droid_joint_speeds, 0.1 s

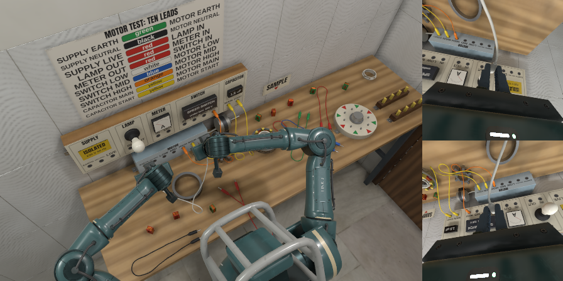R joints 123 31 -99 103 86 -81 71, 519 -95 300, 57 -1 -82, -1 100 -1, 11. L joints 127 32 -105 105 88 -78 73, 514 106 294, 57 2 -82, -1 100 1, 12. Torso joints 365. Base. Camera -61 175 1288, 50 -26 -83, -48 -88 -1

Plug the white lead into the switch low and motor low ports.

[-0.14, 0.24, -0.06, -0.32, -0.08, 0.15, -0.54, 1.00, -0.26, -0.66, -0.04, -0.62, -0.10, 0.14, 0.10, 1.00, 0.004, 0.000, 0.000, 0.00]
